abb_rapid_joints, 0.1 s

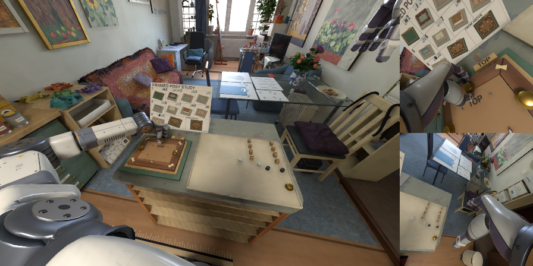R joints 125 30 -80 74 -94 98 -137, 591 -161 543, 0 0 -100, 100 0 0, 96, tips 15 -12 123, 21 106 124, 4 106 125, -13 107 122, -28 104 102. L joints 36 76 -48 100 51 -53 46, 542 466 58, -1 0 -100, -97 -26 1, 29, tips 15 -25 124, 24 -69 126, 6 -69 125, -10 -40 66, -21 -39 60. Torso joints 720. Base. Head 25 41. Camera 126 35 599, 68 32 -66, 42 -91 0
T_ROB_R: MoveAbsJ [125.1,30.2,-80.4,73.9,-94.0,97.8,-136.7], vmax, fine, tool0;
T_ROB_R: g_MoveTo 96.0;
T_ROB_R: Set_thumb [14.9,-12.0,123.1];
T_ROB_R: Set_index [21.1,105.6,124.2];
T_ROB_R: Set_middle [4.0,106.3,125.3];
T_ROB_R: Set_ring [-12.5,106.7,121.6];
T_ROB_R: Set_little [-28.1,104.4,102.2];
T_ROB_L: MoveAbsJ [35.9,75.7,-48.2,100.4,50.8,-53.2,46.4], vmax, fine, tool0;
T_ROB_L: g_MoveTo 29.3;
T_ROB_L: Set_thumb [15.1,-24.5,124.3];
T_ROB_L: Set_index [23.6,-68.8,125.6];
T_ROB_L: Set_middle [6.4,-68.9,124.9];
T_ROB_L: Set_ring [-10.0,-40.0,66.1];
T_ROB_L: Set_little [-21.1,-38.9,59.9];
Set_torso [719.5];
Set_base [0.0,0.0,0.0];
Set_head [24.8,41.3];

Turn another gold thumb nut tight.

T_ROB_R: MoveAbsJ [125.0,30.2,-80.4,73.8,-94.0,97.8,-136.7], vmax, fine, tool0;
T_ROB_L: MoveAbsJ [36.1,67.4,-44.8,102.0,35.4,-77.2,75.7], vmax, fine, tool0;
T_ROB_L: g_MoveTo 21.4;
T_ROB_L: Set_thumb [15.1,-29.5,124.3];
T_ROB_L: Set_index [23.6,-62.8,125.6];
T_ROB_L: Set_middle [6.4,-64.9,124.9];
T_ROB_L: Set_ring [-10.0,-40.1,65.8];
T_ROB_L: Set_little [-20.8,-38.9,59.9];
Set_base [0.0,0.1,0.0];
